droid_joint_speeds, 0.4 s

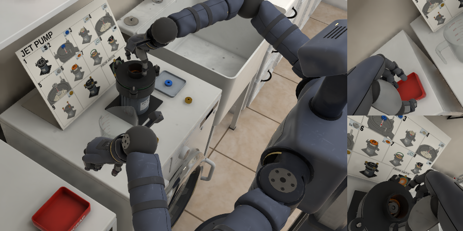R joints 106 19 -98 87 68 -87 90, 621 -61 205, 0 0 -100, 93 -37 0, 49, tips 15 3 124, 15 91 126, 6 43 74, -10 40 66, -21 39 59. L joints 91 80 -72 127 74 -79 47, 465 321 215, 0 0 -100, -100 0 0, 25, tips 15 -19 125, 15 -75 125, 6 -43 74, -10 -40 66, -22 -39 59. Torso joints 671. Base. Camera 118 760 1059, 26 -61 -75, -87 -49 11

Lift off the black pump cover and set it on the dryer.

[-0.07, 0.00, -0.03, 0.03, -0.07, 0.04, 0.06, 0.49, 0.000, 0.000, 0.000, 0.000, 0.000, 0.000, 0.000, 0.000, 0.000, 0.000, 0.000, 0.000, 0.000, 0.000, 0.000, 0.00, 0.01, 0.00, 0.00, 0.00, 0.00, 0.00, 0.74, 0.000, 0.000, 0.000, 0.000, 0.000, 0.000, 0.000, 0.000, 0.000, 0.000, 0.000, 0.000, 0.000, 0.000, 0.000, 0.000, 0.000, 0.000, 0.000]
